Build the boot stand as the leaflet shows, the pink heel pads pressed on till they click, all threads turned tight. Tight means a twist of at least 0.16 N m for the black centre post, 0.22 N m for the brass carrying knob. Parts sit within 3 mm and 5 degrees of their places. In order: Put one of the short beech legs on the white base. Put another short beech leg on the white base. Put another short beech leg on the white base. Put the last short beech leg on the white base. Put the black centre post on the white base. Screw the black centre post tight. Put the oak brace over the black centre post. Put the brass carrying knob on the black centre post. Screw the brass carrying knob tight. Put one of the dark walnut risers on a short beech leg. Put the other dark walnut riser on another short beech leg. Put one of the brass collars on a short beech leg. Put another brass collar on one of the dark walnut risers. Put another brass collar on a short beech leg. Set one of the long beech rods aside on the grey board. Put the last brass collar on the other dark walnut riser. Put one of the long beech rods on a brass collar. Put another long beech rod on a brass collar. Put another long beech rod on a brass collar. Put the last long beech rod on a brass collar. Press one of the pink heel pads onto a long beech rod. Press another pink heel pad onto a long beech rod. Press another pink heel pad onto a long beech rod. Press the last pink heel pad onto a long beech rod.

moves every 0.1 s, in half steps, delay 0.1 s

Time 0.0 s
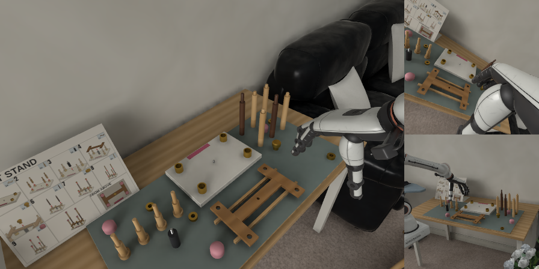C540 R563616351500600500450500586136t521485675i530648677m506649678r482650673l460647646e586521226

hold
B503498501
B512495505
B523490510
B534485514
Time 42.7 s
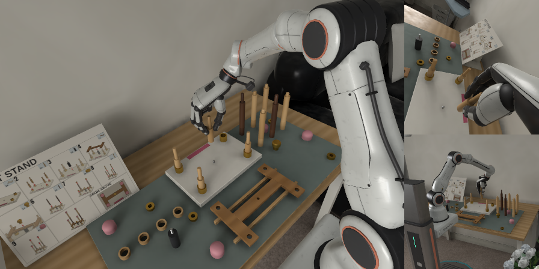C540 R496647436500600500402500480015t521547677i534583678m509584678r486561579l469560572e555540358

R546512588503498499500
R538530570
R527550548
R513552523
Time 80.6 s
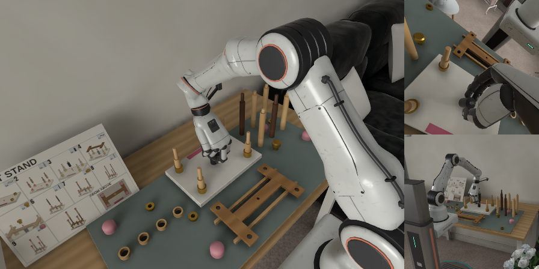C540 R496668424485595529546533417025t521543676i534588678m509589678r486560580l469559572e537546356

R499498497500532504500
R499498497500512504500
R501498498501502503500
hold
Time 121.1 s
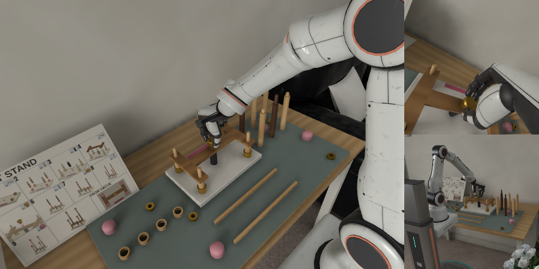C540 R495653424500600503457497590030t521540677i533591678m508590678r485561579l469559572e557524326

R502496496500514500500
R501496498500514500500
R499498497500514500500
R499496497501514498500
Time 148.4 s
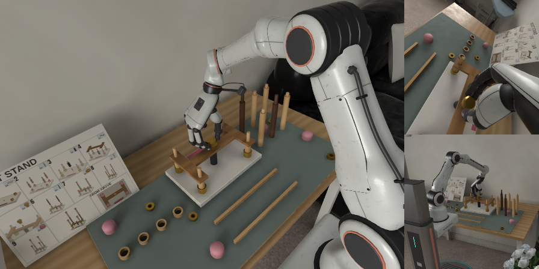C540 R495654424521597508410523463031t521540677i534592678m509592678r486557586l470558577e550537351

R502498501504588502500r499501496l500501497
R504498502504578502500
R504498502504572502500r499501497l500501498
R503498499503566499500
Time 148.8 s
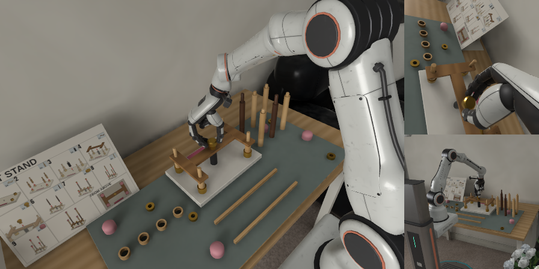C540 R495654425521597493406522525031t521540677i534592678m509592678r486558582l470559574e553532343

R503498499503560499500
R503498499503556499500r500502499l500500499
R503498499503554499500
R503498499503552499500
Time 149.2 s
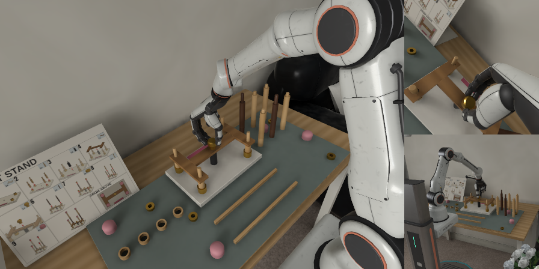C540 R495654425516598485427522565031t521540677i534592678m508592678r486560580l469559572e554529338

R504498497503550499500
R504498497501550498500
R504498497501550498500
R504498497501550498500
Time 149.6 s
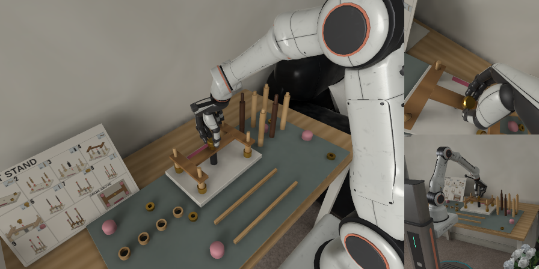C540 R495654425508598480458522588031t520540677i534592678m508593678r486560579l469559572e553528335

R505498498499552497500
R504498497500554496500
R504498497502558496500
R505498496501566498500
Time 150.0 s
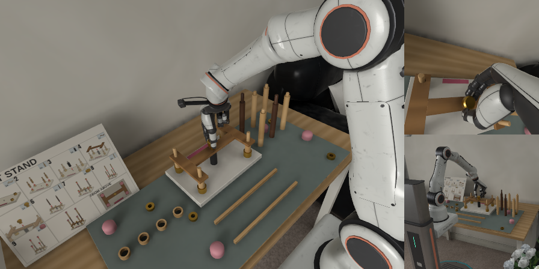C540 R495654425501597477491523597031t521541677i534592678m508593678r486560579l469559572e552528334

R505498496499576497500
R505500496499586497500
R505500496499594497500
R506500494499602497500
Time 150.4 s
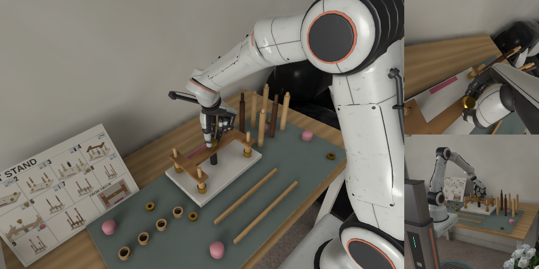C540 R495654424486597482553523582031t521541677i534592678m508593678r486560579l469559572e545531337

R504500493496602498500
R504500493496602498500
R502500492496604498500
R502500492497604501500
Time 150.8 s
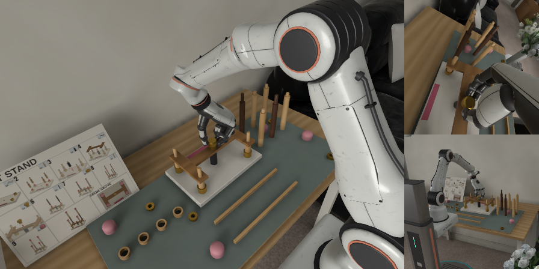C540 R495654424477597497595523519031t521541677i534592678m508592678r486560579l469559572e538538345

R501500494497604501500
R499500493497604501500
R498500495497604501500
R498500495496604503500
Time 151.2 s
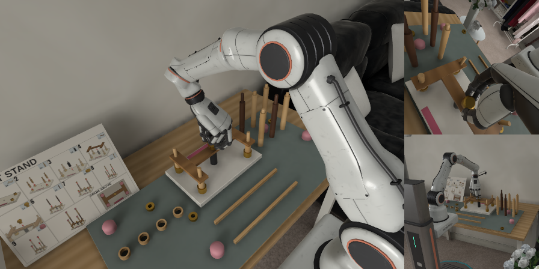C540 R495655424482597515580523445031t521541677i534592678m508592678r486560579l469559572e535545353

R498500495498604504500
R497500496498590504500
R499498497498562504500
R499498497498534504500
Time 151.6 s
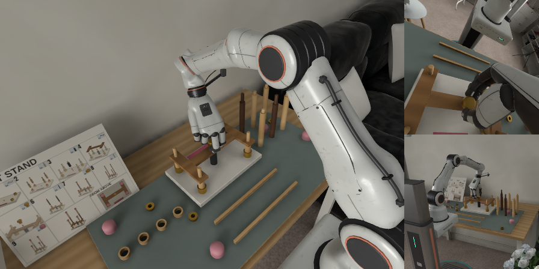C540 R495655424495597523524523406031t521540677i534592678m508592678r486560579l469559572e538547358

hold
R502498496499502502500
hold
hold
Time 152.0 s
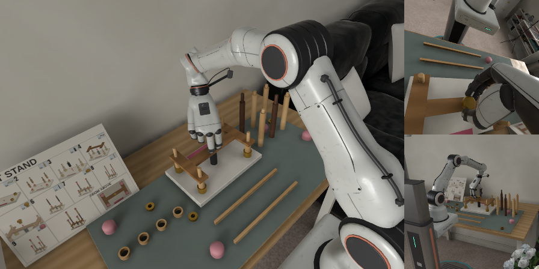C540 R495655424497597522514523404031t521540677i534592678m508592678r486560579l469559572e538547358

R501498498502496501500t501508498i499496499m500496499
R501498498502494501500t501500500i500501500m500499500
R502498496500486500500t500499500m500501500
R503500499500474500500t500499500i500502500m500502500
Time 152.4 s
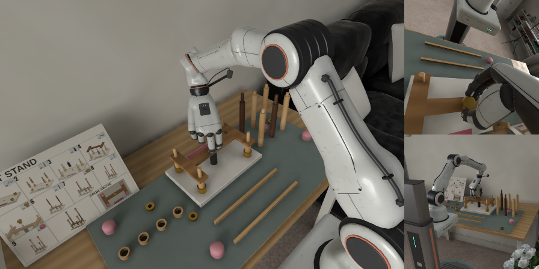C540 R495655424495597523519523405033t522538677i534593678m508592678r486560579l469559572e538547358

R504500500500452500500t499499500i500502500m500503500
R504498500500430500500t499498500i500503500m500503500
R504498500501410498500t499495500i500505500m500505500r500500504l501498504
R504498502501396498500r500498505
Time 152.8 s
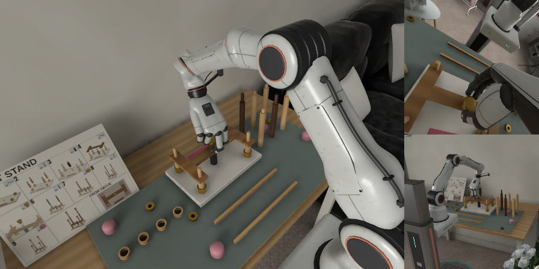C540 R495655424486597519555524420038t521536677i534596678m508595678r486560580l469559572e537547356

R505498503501392498500t500498500r500496506l501497508
R504498505501392498500r500498508l500499505
R503498504501392498500l500500505
R502498505504392497500r500501505l501500502
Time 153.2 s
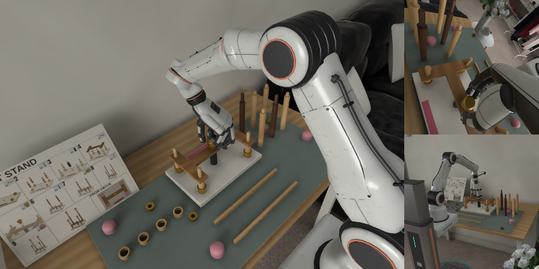C540 R495655424476597502596524487045t521533677i534599678m508599678r486557589l469556580e536541349

R500496504504392497500r500500503l501500502
R498496504503392499500r500500503l501500502
R498496504502392501500l500500502
R499498502502392501500l500499502
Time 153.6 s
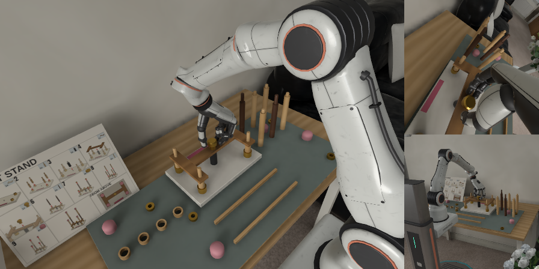C540 R495655424484597483567524570045t521533677i534599678m508599678r486557594l470556583e544532338

R499496502503402499500
R497496501504412502500
R497496501503422504500
R500496500503436504500
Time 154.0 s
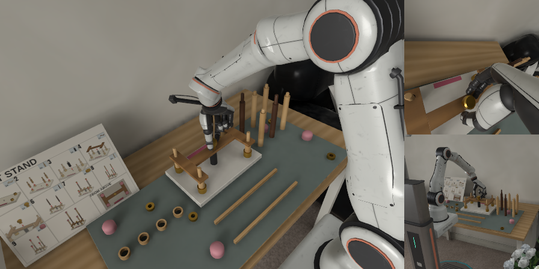C540 R495655424499597477506523597045t521533677i534599678m508599678r486557594l469555585e550529335

R500496500502446501500
R500498500501446503500
R500498500501448503500
R501496498501450503500
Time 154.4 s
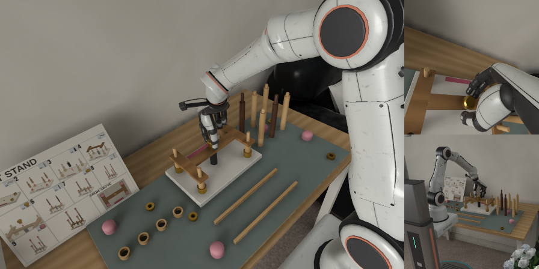C540 R495654424509597479466522591045t521533677i534599678m508599678r486557594l469555585e552528335

R499498497501450503500
R498498499501450503500
R501498498499450502500
R499498497498448504500
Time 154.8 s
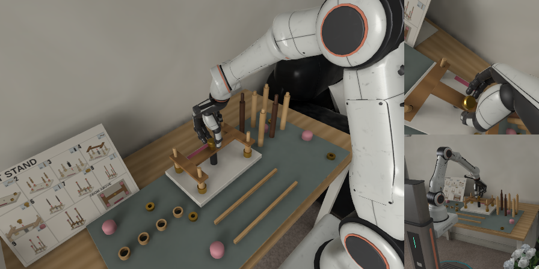C540 R495654424516597485434522572045t521533677i534599678m508599678r486557594l469555585e553529337

R499498497498446504500
R501498498499446502500
R499498497499444502500
R500500496497436501500
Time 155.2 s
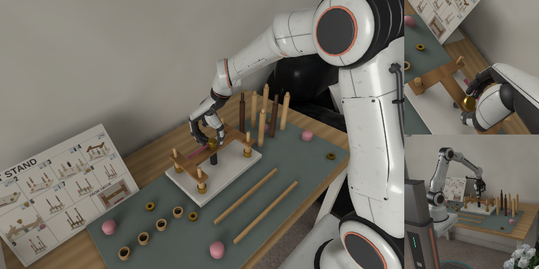C540 R495654424521597492412522542045t521533677i534599678m508599678r486557594l469555585e553530340

R502498496497430501500
R502498496497424501500
R502498496497414501500
R503500495497406501500
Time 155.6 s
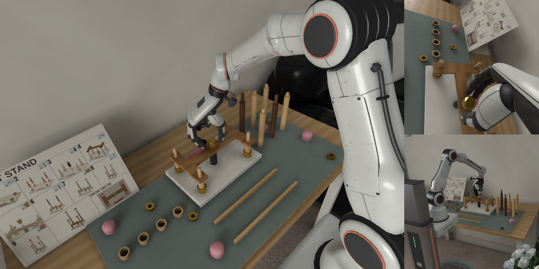C540 R495654424522597506405523480045t521533677i534599678m508599678r486557594l469555585e551536349

R503500495497404501500
R505500496498404499500
R504500497496424498500
R502500496496448498500
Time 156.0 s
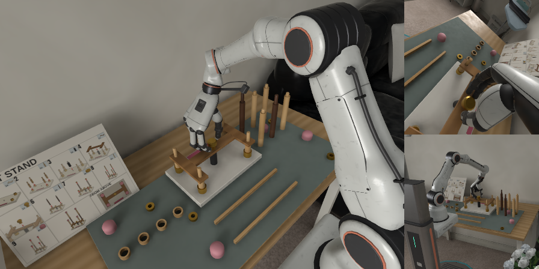C540 R495654424513597519435523428045t521533677i534599678m508599678r486557594l469555585e547540354

R503500499497474496500
hold
hold
R501498498
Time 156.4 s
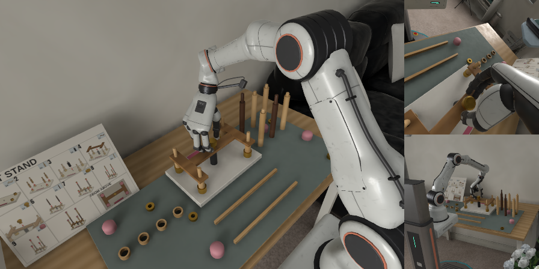C540 R495655424512597520449523417045t521533677i534599678m508599678r486557594l469555585e544544357

Rt500504500i500498500m501498500
Rt500506500i500495500m501495500
R501498498500502500500t500506500
R501498498500504500500t500505500i500495500m500495500
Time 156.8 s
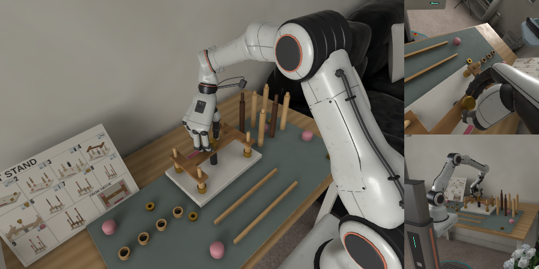C540 R495655424512597519448523418036t521538677i534595678m509595678r486557594l469555585e544544357

Rt500500499i500495500m500495500
R501498498501502503500i500495500m500499500
R501498498502502501500t501502500i500499500m500499500
R502498501500504500500t502516497i499496499m499495498r500500498l501500498
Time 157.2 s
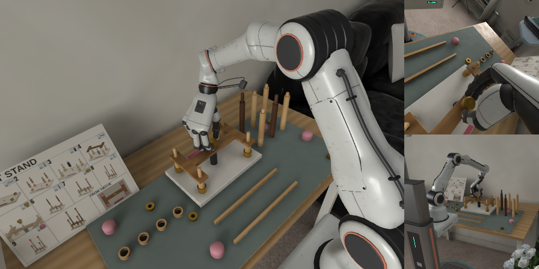C540 R495655424512597519446522419034t521537677i534591678m509593678r486557594l469555585e545543357

R500498500500508500500t502526494i498490497m499489496r500500496l501501496
R500498500500524500500t502527492i498488496m499487495r500500496
R500498500500544500500t502527492i498487496r500500496l501501496
R499498502502570501500t503528492i498486496m500486495r500500496l501501497
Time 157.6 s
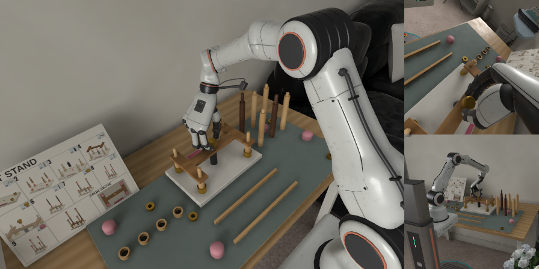C540 R495655424516597516432523430030t521541677i534591678m509592678r486557590l470556580e546542356

R499498502502590501500t503531490i497485495m500484494r500500496l501501497
R499498502502596501500t504535488i497483494m499483493r500501496l500501497
R501498503501594503500t504537487i497482494m499482493r500501496l500501497
R502498501503586504500r500501496l500501497
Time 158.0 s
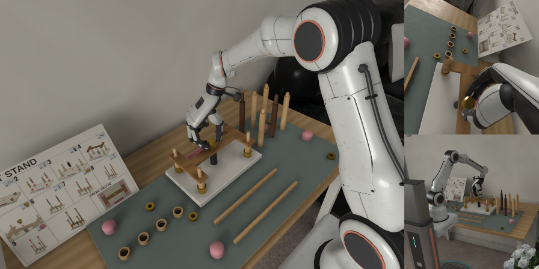C540 R495654424523597501403523491029t521541677i534591678m509592678r486558584l470558576e551535349

R502498501504576502500r499501496l500501497
R503498499504572500500
R504498500503568499500r499502498l500501498
R503498499502558501500
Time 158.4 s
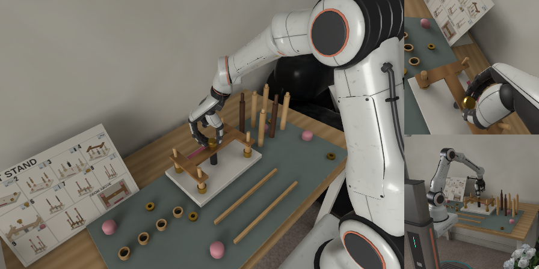C540 R495654425520597489413522545029t521541677i534591678m509592678r486559581l469559573e553531341

R503498499503552499500
R503498499503554499500t504536487r500502499
R504498497501552498500
R504498497501550498500
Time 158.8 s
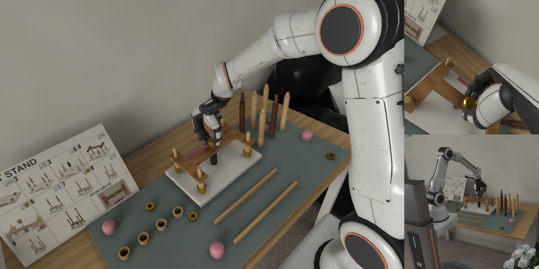C540 R495654425513598482438522576029t520541676i534591678m509592678r486561580l469560572e554529337

R504498497501550498500
R504498497501550498500
R505498498501550498500
R505498498501552498500
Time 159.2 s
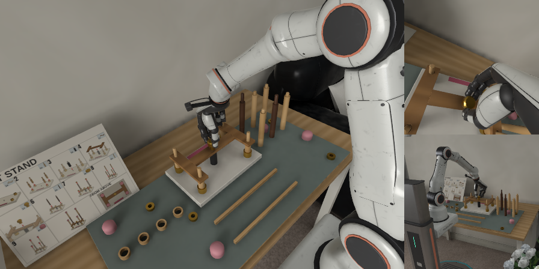C540 R495654425505598479472522593029t521541676i534591678m509592678r486561580l469560572e553528335

R504498497499554497500
R505498496499556497500
R505498496499566497500
R505498496499576497500
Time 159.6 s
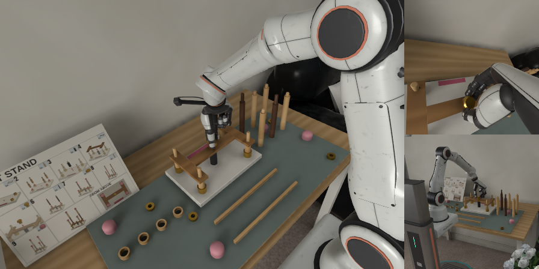C540 R495654425495597478515522596029t521541676i534591678m509592678r486561580l469560572e550529334

R506498494499588497500
R506498494499598497500
R506498494498602499500
R505498491496602498500
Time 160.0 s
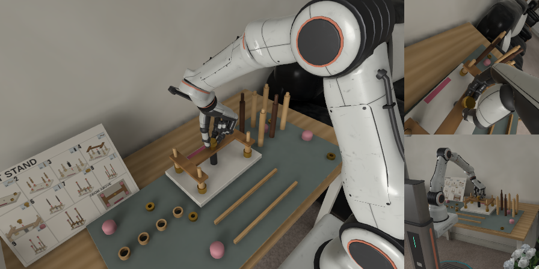C540 R495654424481597487575523562029t521541676i534591678m509592678r486561580l469560572e543532338

R505498491496604498500
R502500492496602498500
R502500492497602501500
R500500491497602501500
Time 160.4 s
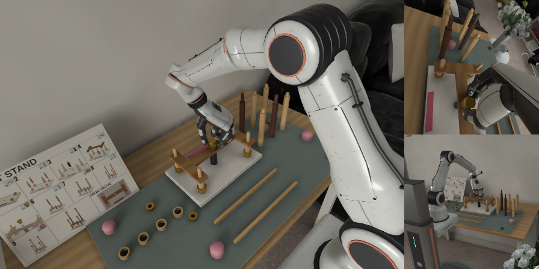C540 R496655424477597504597523490029t518541676i535590678m510593678r486561580l469560572e537540347

R498500490496602503500t508535488m498481492
R498500490496602503500
R498500492496586503500t512535488m499481492
R498500492498562504500
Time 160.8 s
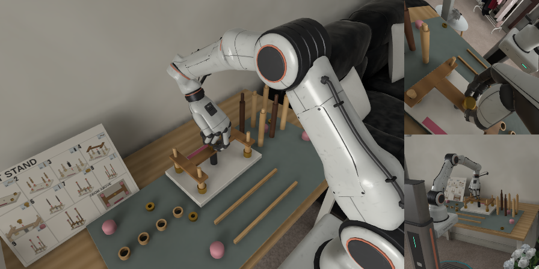C540 R496655424486597518565523428027t514542676i535589678m508592678r486561580l469560572e535546355

R499500493498536504500t516535488
hold
R501500498
Rt517536487i495483494m499485494
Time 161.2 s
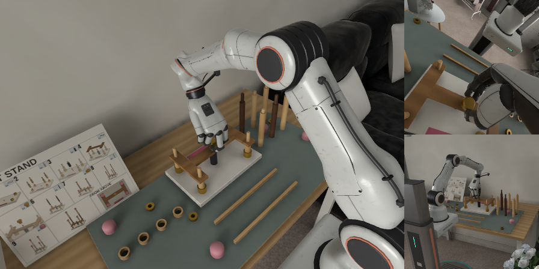C540 R495655424488597519553522418027t514542676i535590678m509589677r486561580l469560572e536547356

Rt516534488i496483494
Rt508517496i498492498m500493498
R501500498502498501500t499500500i501500500m501500500
R503500499502496501500t500499500i500501500m501502500
R503500499501496503500t500499500i500502500m500502500
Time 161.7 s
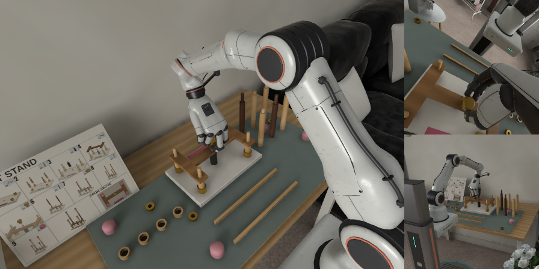C540 R495655423488597519555523419030t514539676i536591678m509590677r486561580l469560572e536547356

R502488501t500499500i499502500m500503500
R502470501t500498500i500503500m500504500
R504446502500498500500t503492500i499509500m500509500r500500504l500499502
R508424506501496498500t505493500r500497508l501497508
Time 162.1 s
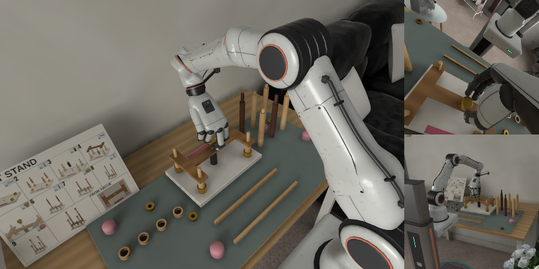C540 R495648424486597518555523420039t515536676i535596678m509596677r486561580l469559573e537545354

R520426526500486496500t505495500i499505500m500505501r500498505l501498505
R536446551498474492500t504499500i499501500r500497507l501498507
R548466571496466491500r500498506l501499506
R552474577497464489500r500499506
